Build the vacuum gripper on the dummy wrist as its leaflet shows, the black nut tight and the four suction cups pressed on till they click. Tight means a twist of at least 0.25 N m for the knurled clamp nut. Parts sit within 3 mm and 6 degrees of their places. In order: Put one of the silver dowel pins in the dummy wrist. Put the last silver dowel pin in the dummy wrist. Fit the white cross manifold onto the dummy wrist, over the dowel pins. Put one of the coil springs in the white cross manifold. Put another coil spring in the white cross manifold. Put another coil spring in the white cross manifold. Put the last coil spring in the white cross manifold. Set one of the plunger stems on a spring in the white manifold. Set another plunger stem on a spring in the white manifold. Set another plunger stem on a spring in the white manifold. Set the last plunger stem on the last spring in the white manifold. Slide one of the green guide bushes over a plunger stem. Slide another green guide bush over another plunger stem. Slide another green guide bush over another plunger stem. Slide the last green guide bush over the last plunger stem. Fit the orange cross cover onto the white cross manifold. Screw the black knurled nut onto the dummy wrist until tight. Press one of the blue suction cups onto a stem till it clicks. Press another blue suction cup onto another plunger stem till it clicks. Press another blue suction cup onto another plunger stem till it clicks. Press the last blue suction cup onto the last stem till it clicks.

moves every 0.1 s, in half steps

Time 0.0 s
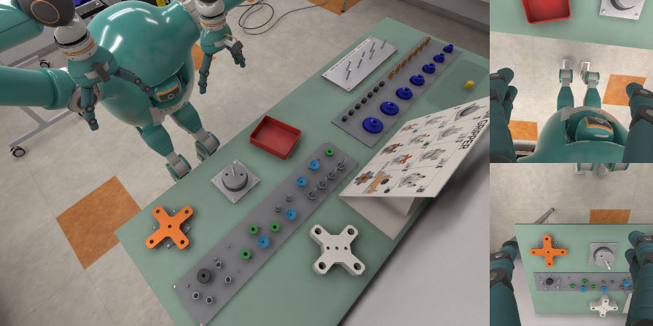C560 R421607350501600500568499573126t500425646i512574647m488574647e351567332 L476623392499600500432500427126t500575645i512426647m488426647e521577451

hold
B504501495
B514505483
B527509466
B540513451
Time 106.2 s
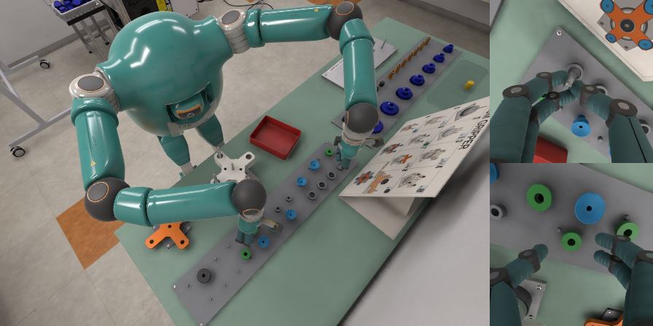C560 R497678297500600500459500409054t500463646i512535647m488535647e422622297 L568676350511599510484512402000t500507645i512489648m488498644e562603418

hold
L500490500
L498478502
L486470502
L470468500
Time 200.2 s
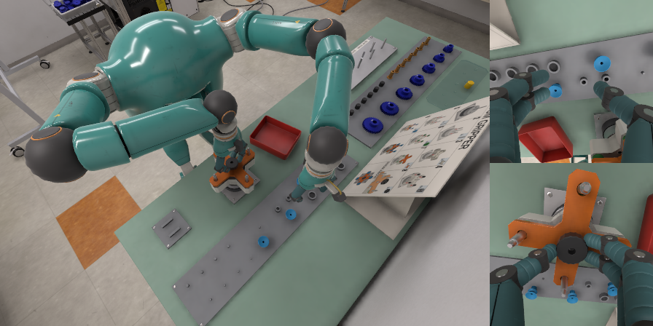C560 R483658339500600500556500583029t500476645i512522647m488522647e417586304 L535658315505600503414505449051t500535645i512466647m488467646e544596388

R498498500500490500500t500509497i500494498m500494498
R498498500500478500500t500499500i500499500m500499500
R498500502500458500500t500498500i500501500m500501500
R500500502500440500500t500497500i500502500m500502500
R500500500500420500500t500497500i500504500m500504500e503510496
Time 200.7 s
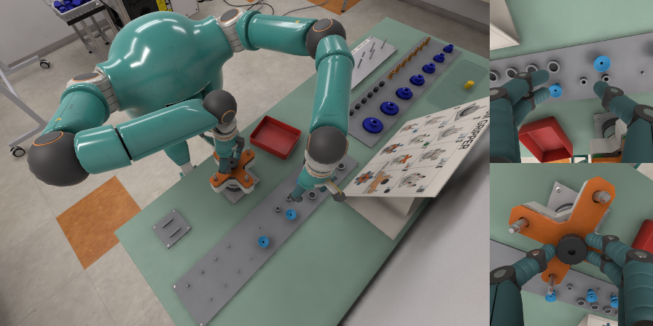C560 R482658340500600500530500595033t500473645i512524647m488524647e417588303 L535658315505600503414505449051t500535645i512466647m488467646e544596388

R500500500500404500500t500496500i500505500m500506500
R500500500500398500500
R500502500500396500500t500499500m500503500
R500500500500396500500
R500500500498396500500e503512496
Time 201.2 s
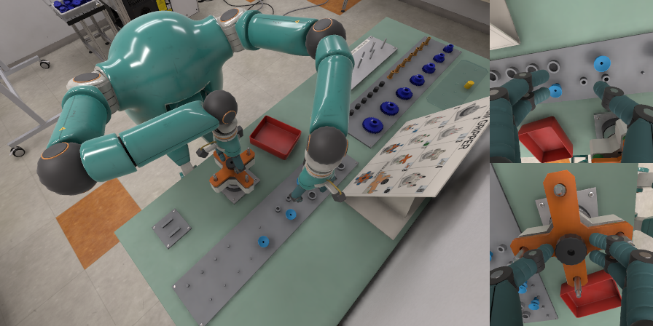C560 R482658339500600500433500574042t500470645i512529647m488529647e418594301 L535658315505600503414506449051t500535645i512466647m488467646e544596388

R500500500500396498500
R500500500500398500500
R500500498500398500500
R500500500500396500500
R500500500500396498500e499512496
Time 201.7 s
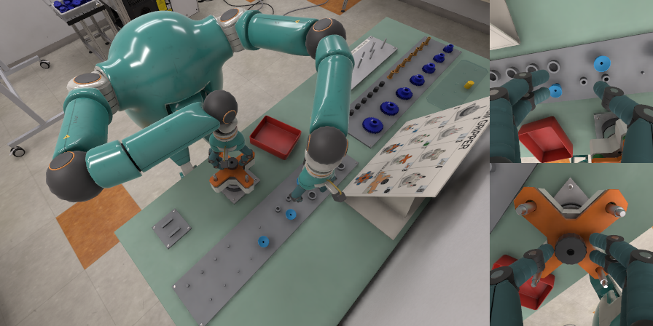C560 R482658340500600500401500487041t500470645i512529647m488529647e419598300 L535658315505600503414506449051t500535645i512466647m488467646e544596388

R500500500500396500500
R500500500500398500500
R500500500500398500500
R500500500500396498500
R500500500500396498500e502512498
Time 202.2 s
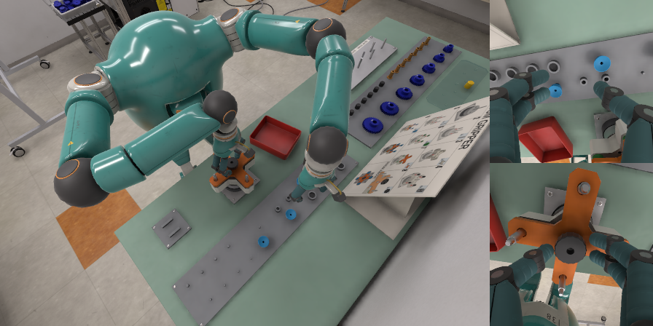C560 R482658339500600500455500411041t500470645i512529647m488529647e419603299 L535658315505600503414505449051t500535645i512466647m488467646e544596388

R500500500500396500500
R500500500498398500500
R500500500500396500500
R498500500500396500500e502514498
R500500500500398498500
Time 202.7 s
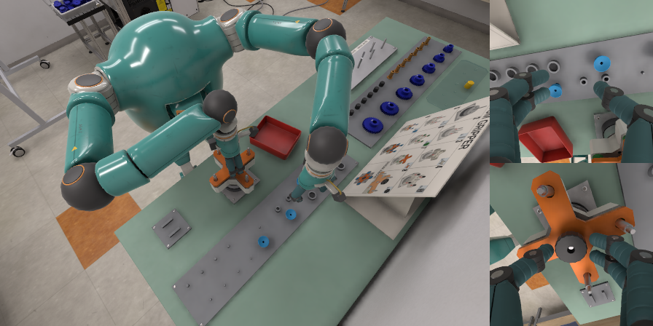C560 R482657339500600500547500412041t500470645i512529647m488529647e420607298 L535658315505600503414505449051t500535645i512466647m488467646e544596388

R500502500500396500500
R500500500500394500500e504508501
R502500500500396500500
R500500500500396500500
R500500500500398500500
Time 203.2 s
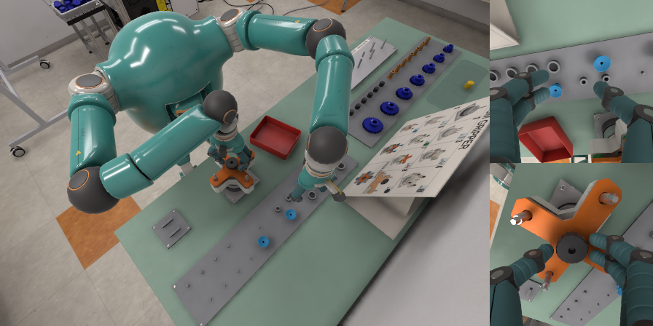C560 R482658339500600500599500490041t500470645i512529647m488529647e421610298 L535658315505600503414506449051t500535645i512466647m488467646e544596388

R500500500500412500500
R500500500500432500500
R500500500500462500500
hold
hold
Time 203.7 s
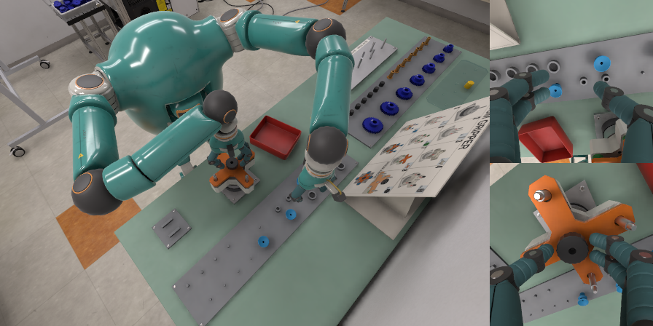C560 R482658340500600500595500531041t500470645i512529647m488529647e421612298 L535658315505600503414506449051t500535645i512466647m488467646e544596388

R500502500t500504500i500495500m500495500
Rt500505500i500494500m500494500
hold
Rt500505500i500495500m500495500
Rt500504499i500496499m500496499
R500500500500506500500t500510497i500491497m500492497e496490499
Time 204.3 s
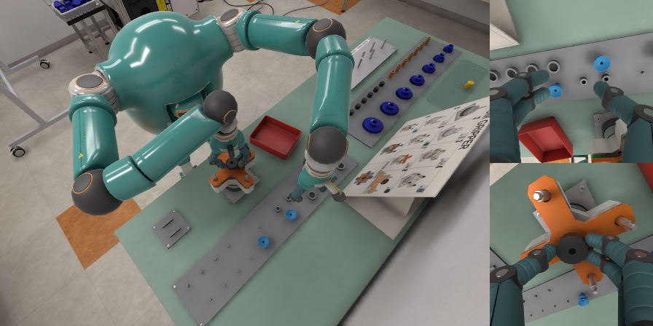C560 R482658340500600500595500531032t500475646i512524647m488524647e421612298 L535658315505600503414505449051t500535645i512466647m488467646e544596388

R500500500500546500500t500516494i500487495m500487495
R500500500500588500500t500516494
R500500500500606500500t500517494i500486496m500487496
R500498500500610500500
R500498498500610500500
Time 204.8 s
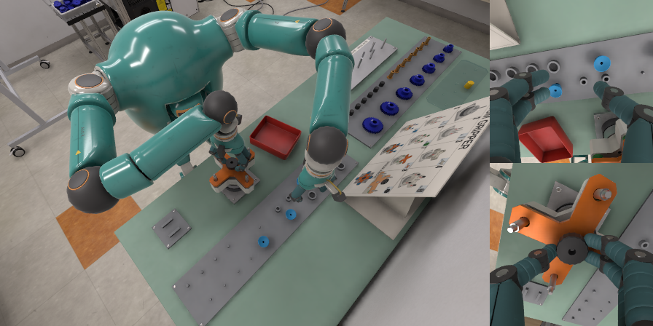C560 R482658340500600500591500459029t500476645i512522646m488522646e421610298 L535658315505600503414506449051t500535645i512466647m488467646e544596388

R500498498500612500500e496482501
R500498498500610500500
R500498498500610500500
R500498498500612500500
R498498498500612500500e494480501
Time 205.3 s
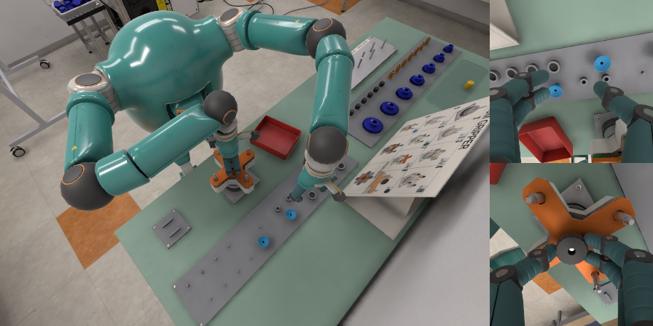C560 R483658340500600500511500401029t500476645i512522646m488522646e420606298 L535658315505600503414505449051t500535645i512466647m488467646e543596388

R498498498500610502500
R498498498500610502500
R498498498500612500500
R498498498500612500500
R498498498500610502500e499478506
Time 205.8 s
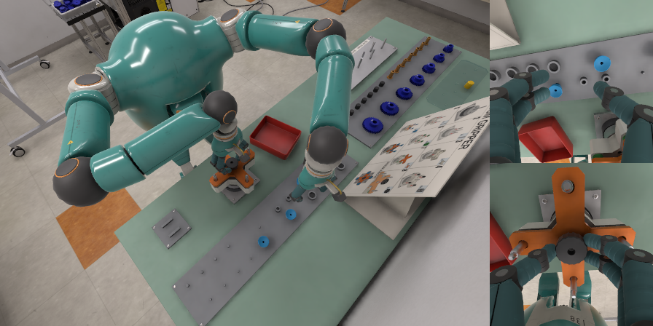C560 R483658340500600500420500440029t500475645i512522646m488522646e419602299 L535658315505600503414505449051t500535645i512466647m488467646e544596388

R498498498500610502500
R498498498500610500500
R498498498500612500500
R498498498500612502500e497478506
R498498498500612502500
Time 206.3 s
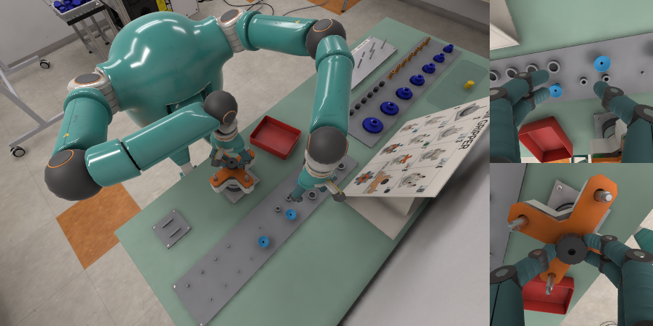C560 R483658340500600500408500538029t500476645i512522646m488522646e419597300 L535658315505600503414505449051t500535645i512466647m488467646e544596388

R496498499500610500500
R496498499500610500500
R498498500500610502500e497474508
R498498500502610502500
R498498500500612500500
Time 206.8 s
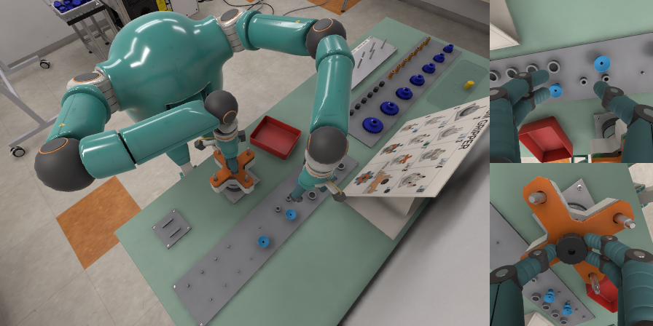C560 R483658339500600500485500599029t500476645i512522647m488522646e418591302 L535658315505600503414505449051t500535645i512466647m488467646e544596388

R498498500500610500500
R498498500500592500500
R498498500502570500500
R498498500502540500500e497486506
hold
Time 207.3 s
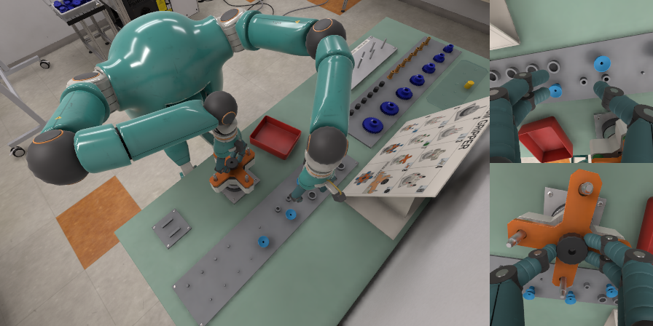C560 R483658339500600500555500583029t500476645i512522647m488522646e417587303 L535658315505600503414505449051t500535645i512466647m488467646e544596387

hold
R498498502500490500500t500513496i500490497m500491498
R498498502500478500500t500505499i500497499m500497499
R498498502500458500500t500499500i500501500m500501500
R500498502500440500500t500498500i500502500m500502500
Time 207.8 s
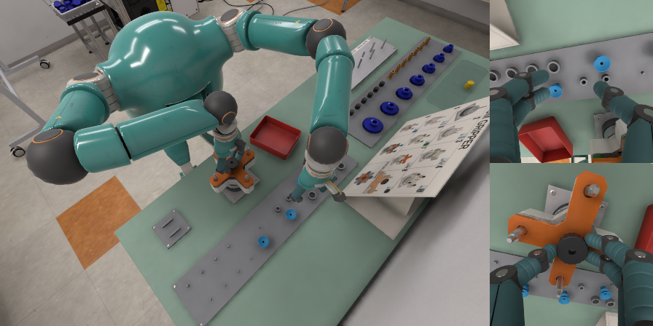C560 R483658339500600500542500591031t500475645i512523647m488523647e417588303 L535658315505600503414505449051t500535645i512466647m488467646e544596388

R500498500500416500500t500497500i500503500m500503500
R500500500500398500500t500496500i500504500m500504500
R500502500500390500500
R500500500500388498500t500498500i500504500m500503500e501516494
R500500500498390498500i500502500
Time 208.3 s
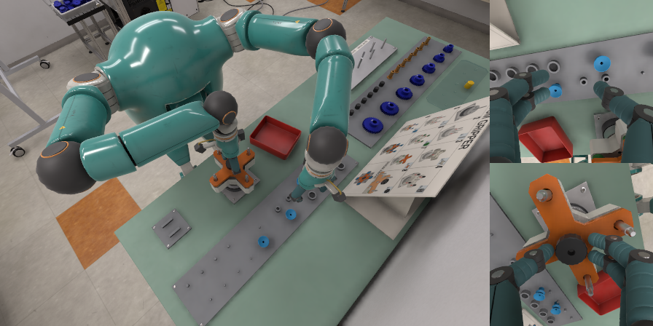C560 R482658339500600500453500588040t500470646i512528647m488528647e418593301 L535658315505600503414505449051t500535645i512466647m488467646e544596388

R500500500498390500500
R500502500500388500500
R500500500500388500500
R498500500500390500500e503516496
R500500500500390500500
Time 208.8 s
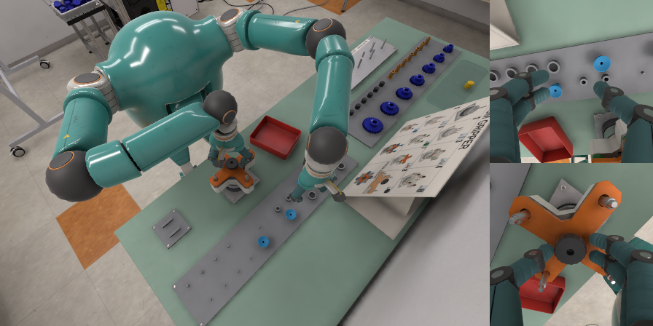C560 R482658340500600500400500505041t500470646i512529647m488529647e419598299 L535658315505600503414506449051t500535645i512466647m488467646e543596388

R500500500500390500500
R500500500500388500500e501514496
R500500500500390498500
R500500500500388498500
R500500500500388500500
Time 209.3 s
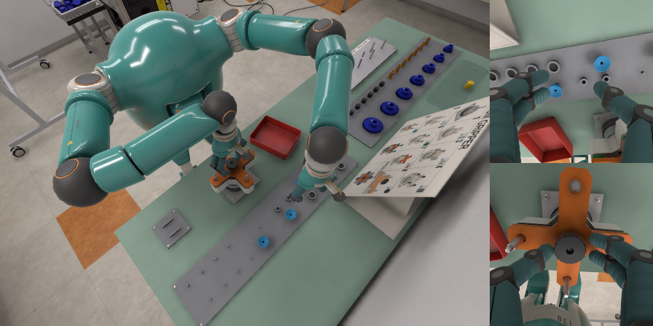C560 R482658339500600500445500417041t500470646i512529647m488529647e419603298 L535658315505600503414506449051t500535645i512466647m488467646e544596388

R500500500500388500500e506510501
R502500500500390500500
R500500500500390500500
R498502500500390500500
R500500500500390498500
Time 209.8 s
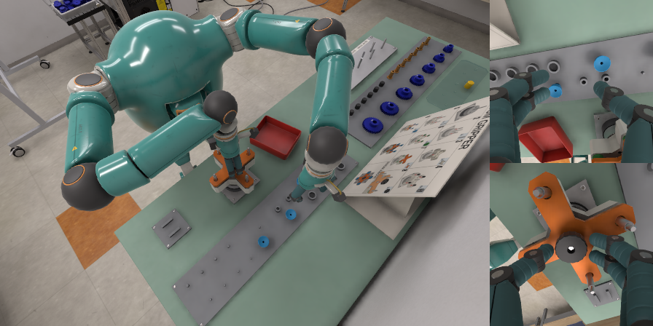C560 R482658339500600500543500410041t500470646i512529647m488529647e420607298 L535658315505600503414506449051t500535645i512466647m488467646e543596388

R500500500500390500500e500508498
R500500500500390500500
R500500500500390500500
R500500500500392500500
R500500500500408500500
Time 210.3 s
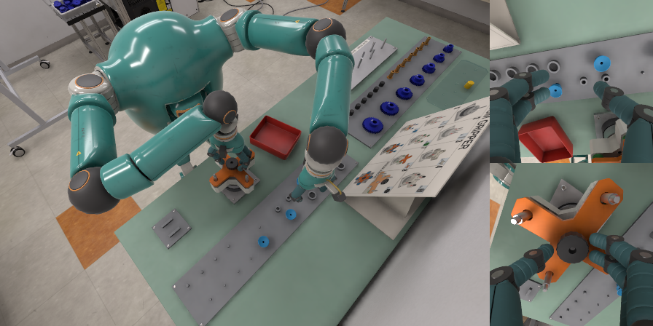C560 R482658340500600500600500491041t500470646i512529647m488529647e421611298 L535658315505600503414505449051t500535645i512466647m488467646e544596388

R500500500500430500500
R500500500500462500500
R500500500500486500500
hold
hold
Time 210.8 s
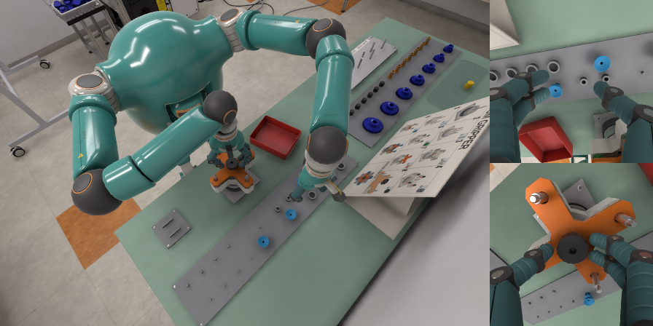C560 R482658339500600500597500524041t500470646i512529647m488529647e421612298 L535658315505600503414506449051t500535645i512466647m488467646e544596388

Rt500504500i500495500m500495500
R500502500t500505500i500494500
Rt500505500m500494500
Rt500505500i500495500m500495500
Rt500504499i500496499m500496499
R500500500500508500500t500510496i500491497m500492497
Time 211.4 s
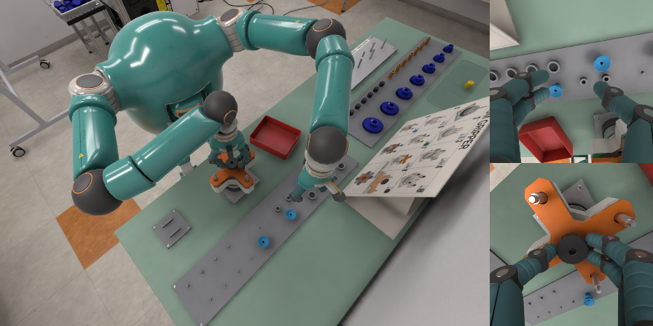C560 R482658340500600500597500524032t500475646i512524647m488524647e421612298 L535658315505600503414505449051t500535645i512466647m488467646e544596388

R500500500500544500500t500516493i500486495m500487495e496488499
R500500500500584500500t500516494
R500500500500602500500t500517494i500486496m500487496
R500498498500606500500
R500498498500608500500
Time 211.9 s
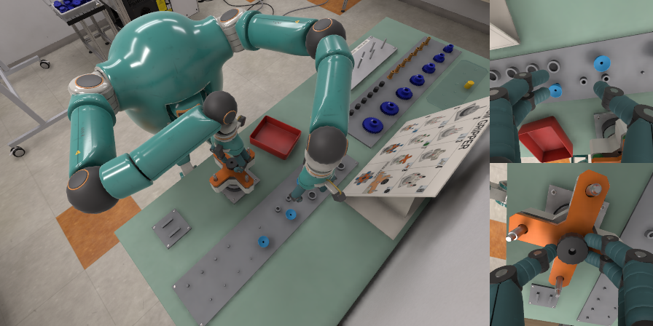C560 R482658340500600500584500446029t500476645i512523646m488522646e421610298 L535658315505600503414505449051t500535645i512466647m488467646e544596388

R500498498500606500500e496482501
R500498498500606500500
R500498498500606500500
R500498498500606502500
R500498498500608502500
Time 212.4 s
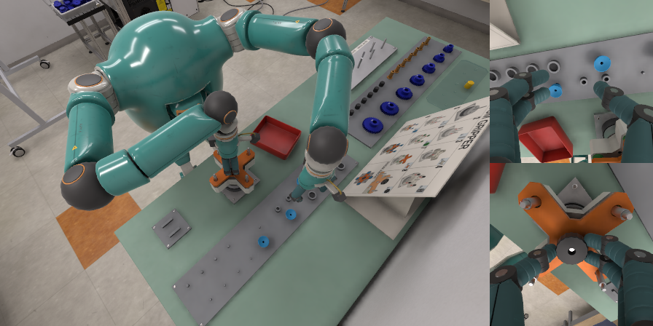C560 R483658340500600500511500401029t500476645i512522646m488522646e420606298 L535658315505600503414505449051t500535645i512466647m488467646e544596388

R498498498500608500500e497480504
R498498498500606500500
R498498498500606500500
R498498498500606500500
R498498498500606502500
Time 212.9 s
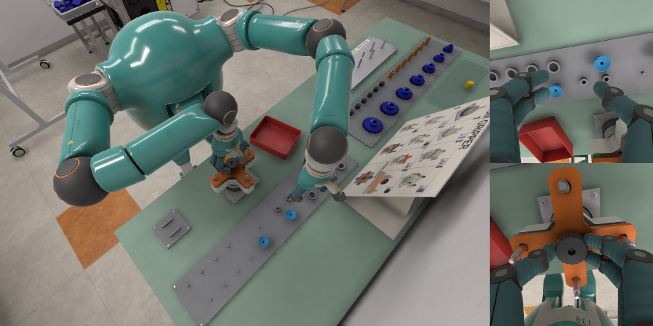C560 R483658340500600500417500445029t500475645i512522646m488522646e419602299 L535658315505600503414505449051t500535645i512466647m488467646e544596388

R498498498500606502500e499478506
R498498498500606500500
R496498497500602500500
R496498497500584502500
R498498500500564502500
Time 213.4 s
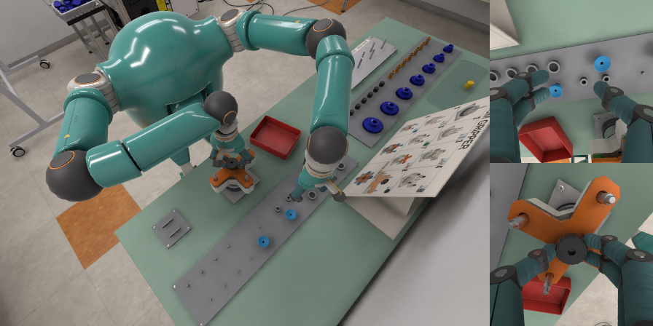C560 R483658340500600500404500529029t500475645i512522646m488522646e419598300 L535658315505600503414505449051t500535645i512466647m488467646e544596388

R498498500500554500500
R496498499500552500500
R496498499500550500500e495484503
R498498500500550502500
R498498500500550502500
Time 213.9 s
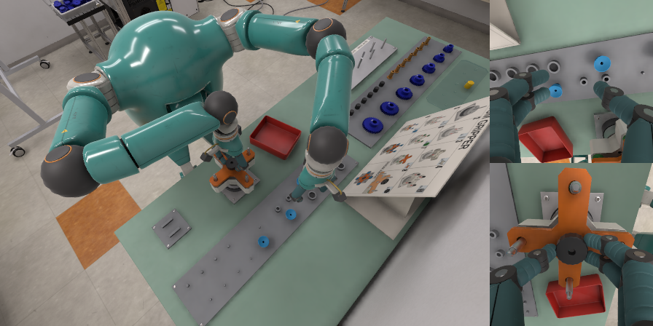C560 R483658340500600500425500566029t500475645i512522646m488522646e419595300 L535658315505600503414505449051t500535645i512466647m488467646e544596388

R498498500500552500500
R498498500500552500500
R498498500500552500500
R498498500502550500500
R498498500502552500500
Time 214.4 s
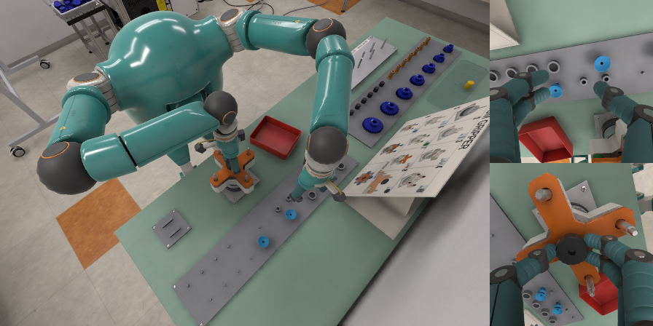C560 R483658339500600500469500595029t500476645i512522646m488522646e418593301 L535658315505600503414505449051t500535645i512466647m488467646e544596388

R498498500500552500500
R498498500500550500500
R500498500500538500500e499484506
R500498500500526500500
R500498500500520500500
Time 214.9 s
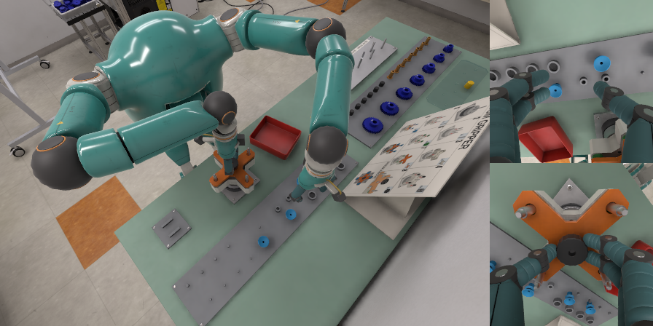C560 R482658339500600500502500600029t500476645i512521646m488523646e418590302 L535658315505600503414505449051t500535645i512466647m488467646e543596388

R500500500500496500500i500489496 L500500500
hold
hold
hold
hold
R500500500500514500500
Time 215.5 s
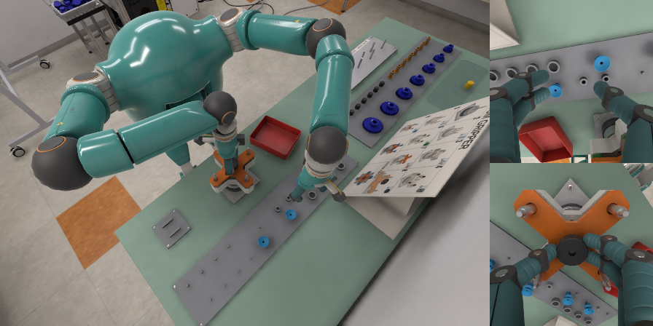C560 R482658339500600500500500600029t500476645i512521646m488523646e418591302 L535658315505600503414506449051t500535645i512466647m488467646e543596388

R500500500500528500500
R500500500500534500500
R500500500500534500500
R500500500500530500500
R500500500500526500500
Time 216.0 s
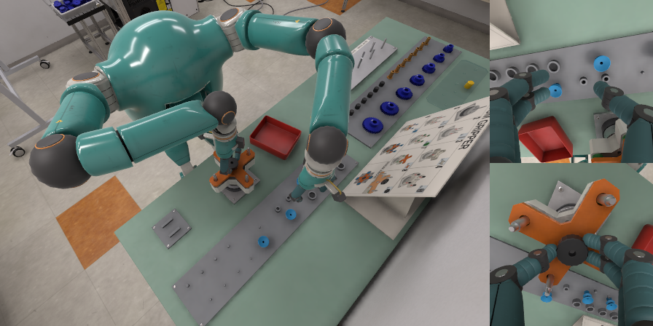C560 R482658339500600500527500596029t500476645i512521646m488523646e418589302 L535658315505600503414506449051t500535645i512466647m488467646e543596388

hold
R502500500500508500500
hold
hold
R502498498t500513496i500493498m500489497 L495510495
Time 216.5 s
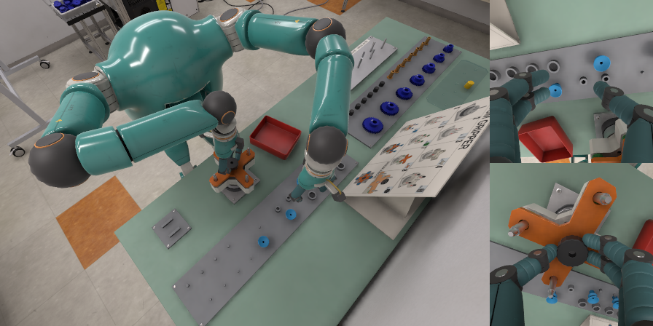C560 R482658340500600499531501595029t500476645i512521646m488524646e418589302 L535658315505600503414506449051t500535645i512466647m488467646e543596387

Rt500505499i500498499m500496499 L486522488
Rt500499500i500501500m500501500 L473540480
R504494499t500498500i500502500m500502500 L463554475
R504484499500500500500t500497500i500503500m500503500 L461560472
R503472494500496500500t500496500i500504500m500504500 L467556475
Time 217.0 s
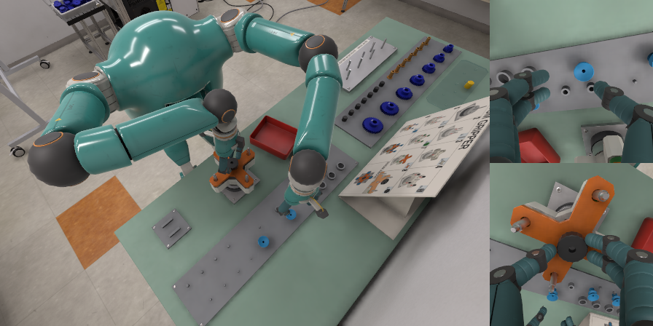C560 R483656339500600500531500595035t500473645i512524646m488527647e418588303 L527670309505600503414506449051t500535645i512466647m488467646e539602381

R502466470502488500500t500491500i500511500m500508500 L476546483
R504466440502478498500t500493500i500509500 L487530490
R506480416502472498500 L494516497
R510496402502470500500t500498500 L500504500
R510506398502470500500e486520488
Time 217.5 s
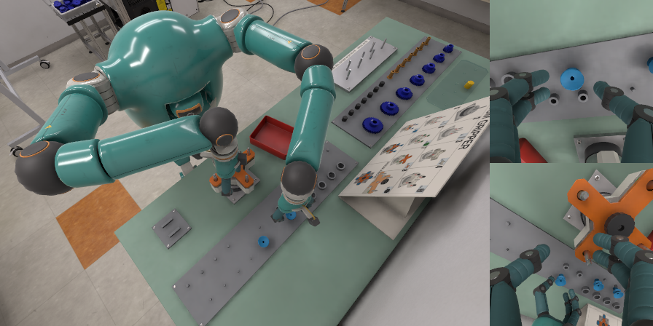C560 R484651320500600502509498600050t500466645i512533646m488534647e412591300 L524676307505600503414506449051t500535645i512466647m488467646e537606378

R510508398502470500500
R510508396502468498500
R510510398502468498500
R510512398500468500500
R510512400500470500500
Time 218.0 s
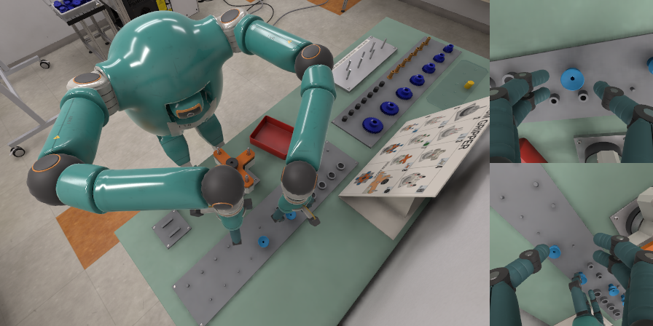C560 R487653292499600505480495598051t500465645i512533646m488534647e412597298 L524676307505600503414505449051t500535645i512466647m488467646e537606378

R509514408500472500500
R507516420500474500500
R506518444500480500500
R505516466500488500500
R502510486
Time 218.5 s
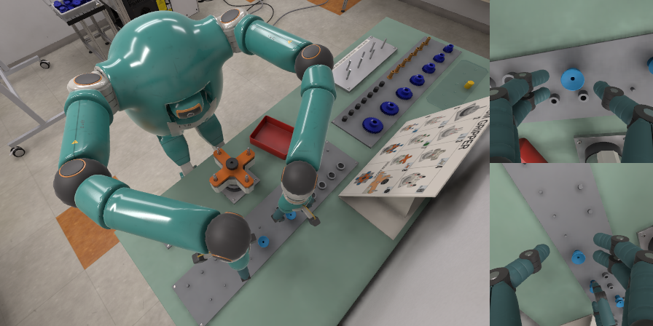C560 R488658276498600507464493593051t500465645i512533646m488534647e419603298 L524676307505600503414505449051t500535645i512466647m488467646e537606378

R501504496
hold
hold
L500510500500500498500t500496500i500504500m500504500
L500518498t500488500i500512500m500512500
L498524498i500512500
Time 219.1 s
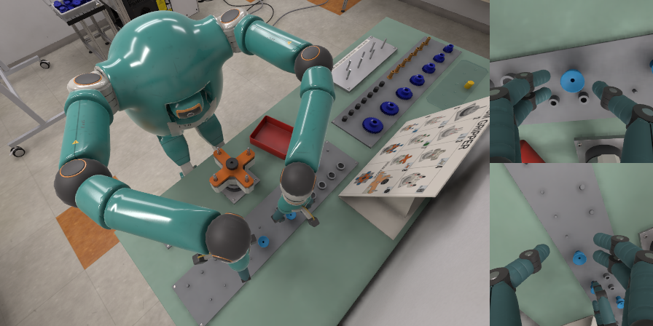C560 R488658276498600506464494593051t500465645i512533646m488534647e419603298 L524678307505600503414506449045t500532645i512470647m488470646e537607378

L498526500t500488500i500512500m500512500
L500522500t500488500i500512500m500512500
L500514500t500497499i500502499m500502499
Lt500494497i500505498m500504498
Lt500489496i500509497m500508497
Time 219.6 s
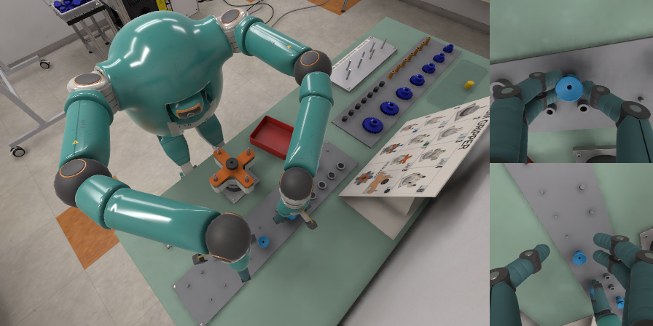C560 R488658276498600506464494593051t500465645i512533646m488534647e419603298 L524682307505600503414506449020t500519645i512482646m488482646e537609377

Lt500488496i500510497m500510497
hold
Li500509497
hold
Lt500490497
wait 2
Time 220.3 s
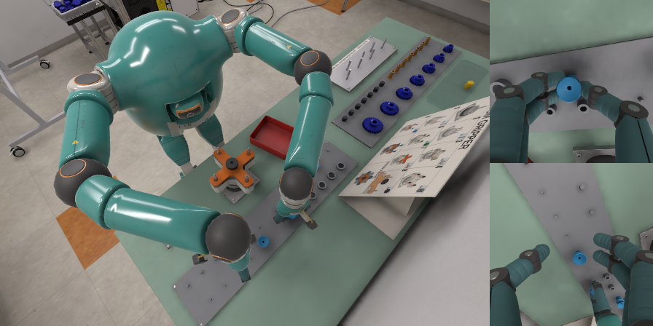C560 R488658276498600506464494593051t500465645i512533646m488534647e419603298 L524682307505600503414506449013t500515644i512485646m488485645e537609377

L500488500
L500472500
L493450505t500490496i500509497m500509498
L482432512
L467422522
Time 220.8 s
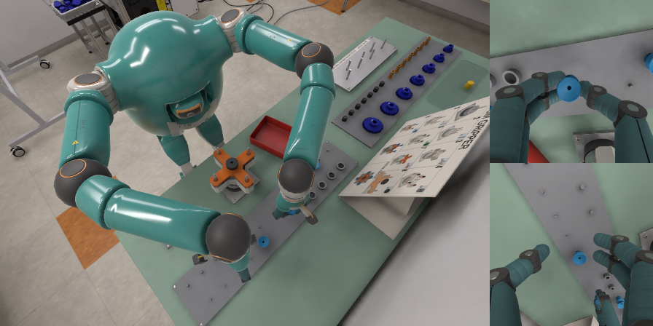C560 R488658276498600506464494593051t500465645i512533646m488534647e419603298 L522672308505600503414506449012t500515644i512485646m488485646e537604379

L451420534e501442520
L440426542
L431432547
L426440550
L426446550
